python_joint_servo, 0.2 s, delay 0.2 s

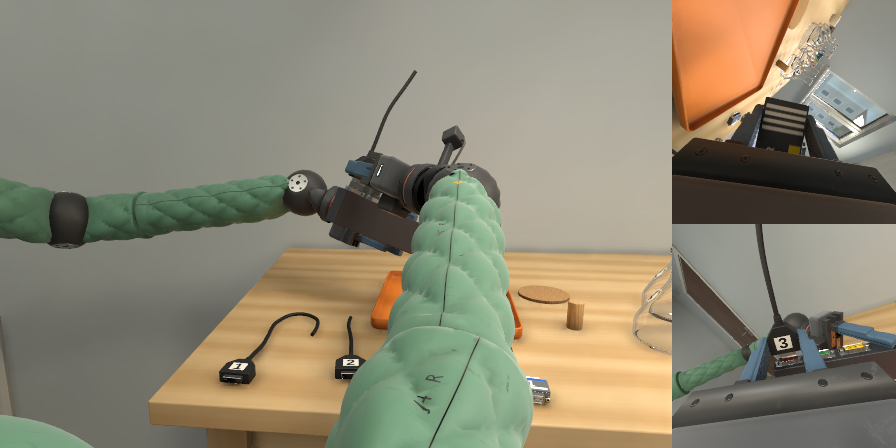R joints 65 34 -60 84 -28 47 -53, 907 -9 244, 2 100 8, 91 2 -42, 39. L joints 65 32 -64 82 102 -31 73, 1000 8 133, 46 -84 -29, 42 -8 90, 56. Torso joints 575. Camera 458 -627 313, 53 83 -19, 84 -54 -1
right.servo_j([1.136, 0.591, -1.042, 1.458, -0.482, 0.823, -0.928])
right.gripper.move(0.039)
left.servo_j([1.143, 0.557, -1.114, 1.433, 1.777, -0.536, 1.276])
left.gripper.move(0.056)
torso.move(0.575)

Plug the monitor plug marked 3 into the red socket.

right.servo_j([1.128, 0.594, -1.045, 1.467, -0.480, 0.817, -0.936])
right.gripper.move(0.029)
left.servo_j([1.149, 0.557, -1.117, 1.431, 1.778, -0.545, 1.290])
left.gripper.move(0.046)
torso.move(0.574)
